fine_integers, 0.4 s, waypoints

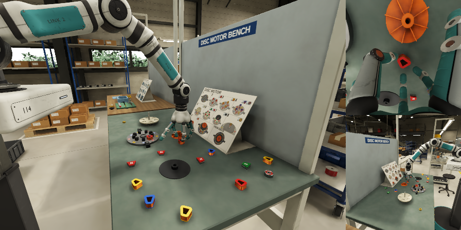R 628 284 39, 0 0 -100, 57 -82 0, 50, tips 0 -33 147, 112 -36 129, 19 26 146, -20 27 147, -112 -36 129. Base. Camera 441 -465 389, 18 94 -28, 98 -19 -1
62762,28377,3923,-29927,-9461,-21,4983,0,-3314,14676,11219,-3635,12945,1908,2631,14635,-1955,2672,14684,-11221,-3633,12943,0,0,0

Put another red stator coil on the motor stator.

62835,28283,1735,-29919,-9485,-16,3426,0,-2587,14679,11320,-3635,12943,1526,2125,14639,-1437,1942,14685,-11231,-3632,12933,0,0,0
